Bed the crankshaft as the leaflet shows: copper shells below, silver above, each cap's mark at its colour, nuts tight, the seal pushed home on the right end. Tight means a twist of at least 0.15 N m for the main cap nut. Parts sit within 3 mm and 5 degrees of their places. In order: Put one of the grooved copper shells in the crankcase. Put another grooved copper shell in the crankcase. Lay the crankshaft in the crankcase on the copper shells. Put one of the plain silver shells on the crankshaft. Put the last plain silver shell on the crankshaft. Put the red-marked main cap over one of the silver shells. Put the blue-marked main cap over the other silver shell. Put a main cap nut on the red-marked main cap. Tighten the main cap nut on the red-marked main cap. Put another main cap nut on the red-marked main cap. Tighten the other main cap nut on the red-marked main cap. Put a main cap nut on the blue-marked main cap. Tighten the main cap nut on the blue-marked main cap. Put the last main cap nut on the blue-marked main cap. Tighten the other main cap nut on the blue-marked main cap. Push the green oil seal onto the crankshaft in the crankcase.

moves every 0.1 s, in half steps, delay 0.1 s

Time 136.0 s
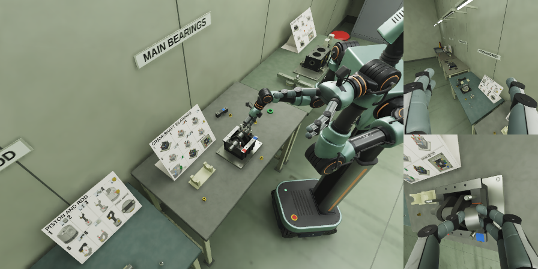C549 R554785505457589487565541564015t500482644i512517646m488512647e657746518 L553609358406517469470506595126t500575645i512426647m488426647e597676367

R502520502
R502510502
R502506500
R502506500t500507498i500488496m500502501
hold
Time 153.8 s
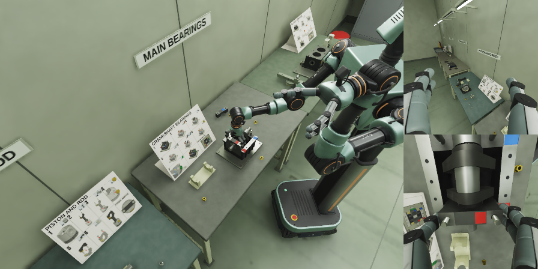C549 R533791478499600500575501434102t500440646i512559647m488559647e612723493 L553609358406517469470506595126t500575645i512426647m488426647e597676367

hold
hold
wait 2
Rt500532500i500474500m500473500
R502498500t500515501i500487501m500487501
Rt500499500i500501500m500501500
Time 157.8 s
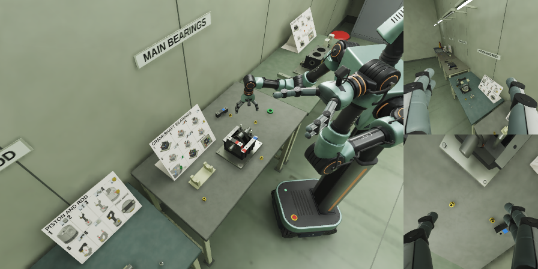C549 R559784541501600500400501505122t500430646i512569647m488569647e638736541 L553609358406517469470506595126t500575645i512426647m488426647e597676367

R528520564500578500500
R528520562500578500500
R528518562500578502500
R528518562502578502500
R530520563502580500500
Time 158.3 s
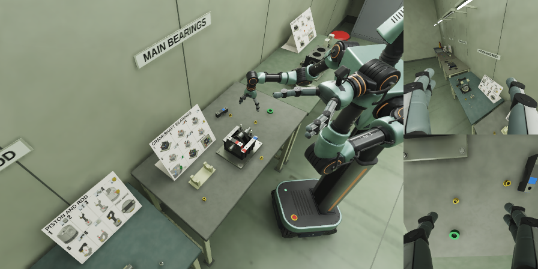C549 R566790558500600499430501571122t500430646i512569647m488569647e646731554 L553609358406517469470506595126t500575645i512426647m488426647e597676367

R530520561500580500500
R528518562500578500500
R528518562500578500500
R528520564500578500500
R528520564502578500500
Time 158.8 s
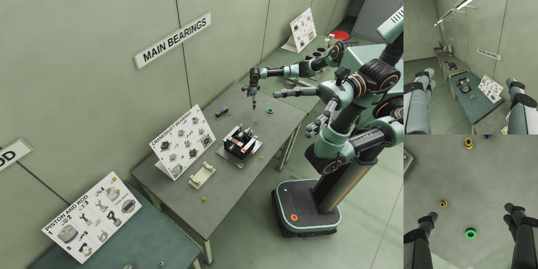C549 R574796575501600499497501600122t500430646i512569647m488569647e651725564 L553609358406517469470506595126t500575645i512426647m488426647e597676367

R530518561502580500500
R528518560500578502500
R528518558502574502500
R525516554502566500500
R520512540500552500500
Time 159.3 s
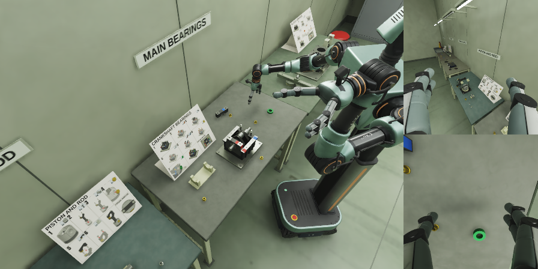C549 R581802593500600500565500576122t500430646i512569647m488569647e654720569 L553609358406517469470506595126t500575645i512426647m488426647e597676367

R513506529500538500500
R509502513502520500500
R504498504
hold
R502496498500500500500
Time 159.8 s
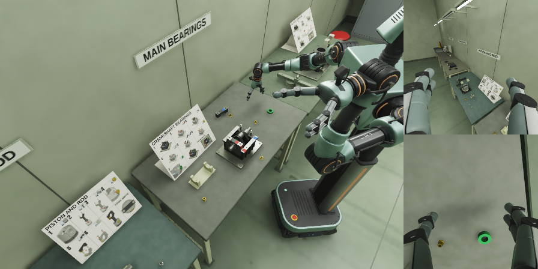C549 R584805599500600500585500553122t500430646i512569647m488569647e653719570 L552609358406517469470506595126t500575645i512426647m488426647e597676367

hold
B506501502
B517502505
B530503508
B539505511
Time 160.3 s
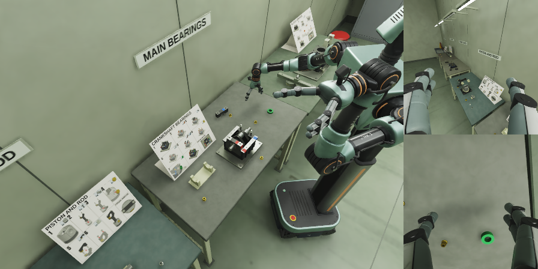C549 R579804598500600500584500554122t500430646i512569647m488569647e649719569 L551608357406516468469506595126t500575645i512426647m488426647e594676366

B547506514
B553507516
B555507517
B553507516
B548506514
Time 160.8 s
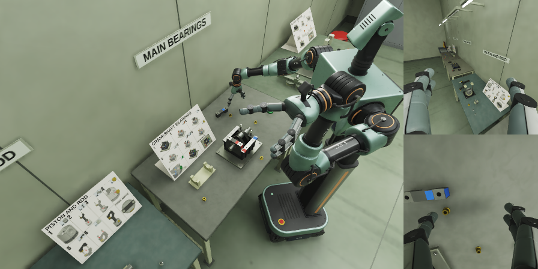C549 R542805586501600500581499559122t500430646i512569647m488569647e617719562 L526609343409517463464506593126t500575645i512426647m488426647e574677356

B540505512
B532504510
B520503506
B510501503
hold
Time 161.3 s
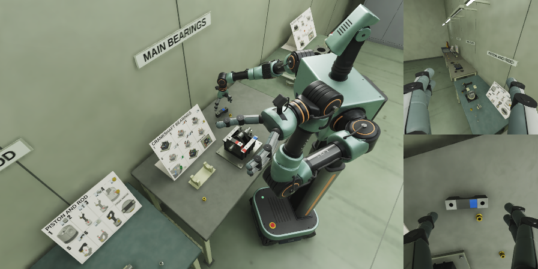C549 R520805577501600500579499562122t500430646i512569647m488569647e594719556 L513609334410517460460506592126t500575645i512426647m488426647e558676347

hold
hold
hold
hold
hold
